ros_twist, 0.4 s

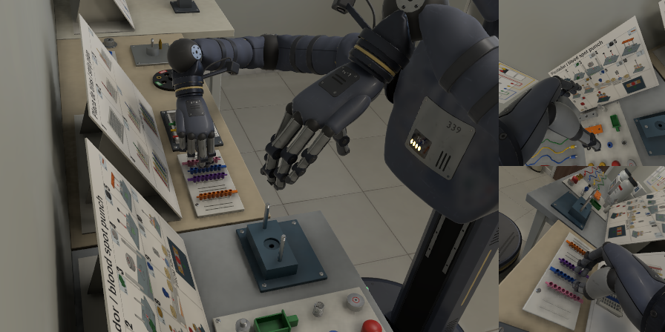R 452 -308 47, 1 6 -100, 21 98 6, 13, tips 15 32 125, 24 61 126, 6 61 125, -10 40 66, -22 39 59. L 495 82 335, 0 0 -100, -100 0 0, 96, tips 15 12 123, 21 -106 124, 4 -106 125, -13 -107 122, -28 -104 102. Camera 858 502 742, -43 -66 -61, -87 49 8

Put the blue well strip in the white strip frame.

right_twist: {linear: {x: 0.002, y: -0.003, z: -0.029}, angular: {x: 0.00, y: 0.00, z: 0.00}}
right_gripper: {position: 0.013}
right_thumb: {thumb_x: 0.000, thumb_y: 0.000, thumb_z: 0.000}
right_index: {index_x: 0.000, index_y: 0.000, index_z: 0.000}
right_middle: {middle_x: 0.000, middle_y: 0.000, middle_z: 0.000}
right_ring: {ring_x: 0.000, ring_y: 0.000, ring_z: 0.000}
right_little: {little_x: 0.000, little_y: 0.000, little_z: 0.000}
left_twist: {linear: {x: 0.000, y: 0.000, z: 0.000}, angular: {x: 0.00, y: 0.00, z: 0.00}}
left_gripper: {position: 0.096}
left_thumb: {thumb_x: 0.000, thumb_y: 0.000, thumb_z: 0.000}
left_index: {index_x: 0.000, index_y: 0.000, index_z: 0.000}
left_middle: {middle_x: 0.000, middle_y: 0.000, middle_z: 0.000}
left_ring: {ring_x: 0.000, ring_y: 0.000, ring_z: 0.000}
left_little: {little_x: 0.000, little_y: 0.000, little_z: 0.000}
